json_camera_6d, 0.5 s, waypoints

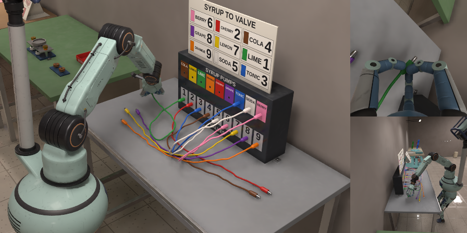R -112 -122 2169, -6 29 96, 79 -57 22, 7, tips 0 -16 133, 4 1 126, -13 8 134. Base. Camera 1101, 0 -85 -52
{"arm": {"position": [-0.112, -0.122, 2.169], "rotation": [-0.611, -0.769, 0.189, 0.789, -0.572, 0.224], "gripper": 0.007, "thumb": [0.000, -0.016, 0.133], "index": [0.004, 0.001, 0.126], "middle": [-0.013, 0.008, 0.134]}, "base": [0.000, 0.000, 0.000]}

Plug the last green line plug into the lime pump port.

{"arm": {"position": [-0.130, -0.080, 2.202], "rotation": [-0.649, -0.713, 0.263, 0.754, -0.557, 0.349], "gripper": 0.000, "thumb": [0.000, -0.006, 0.126], "index": [0.008, 0.004, 0.131], "middle": [-0.006, -0.002, 0.126]}, "base": [0.000, 0.000, 0.000]}
